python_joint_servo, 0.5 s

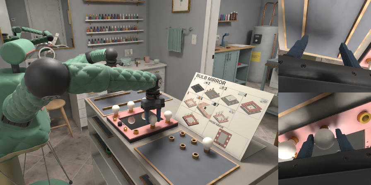R joints -29 125 26 109 116 -73 118, 694 -456 66, 0 0 -100, -100 -6 0, 53. L joints 103 32 -80 116 -73 100 -83, 610 8 132, 0 0 -100, 18 -98 0, 78. Torso joints 489. Base. Camera 308 -1269 552, 34 87 -35, 93 -37 -2
right.servo_j([-0.500, 2.176, 0.446, 1.904, 2.031, -1.280, 2.064])
right.gripper.move(0.053)
left.servo_j([1.790, 0.558, -1.395, 2.028, -1.280, 1.741, -1.451])
left.gripper.move(0.078)
torso.move(0.489)
base.move(0.000, 0.000, 0.000)

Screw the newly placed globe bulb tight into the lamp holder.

right.servo_j([-0.587, 2.097, 0.592, 1.900, 1.962, -1.375, 0.985])
left.servo_j([1.791, 0.558, -1.394, 2.027, -1.279, 1.741, -1.451])
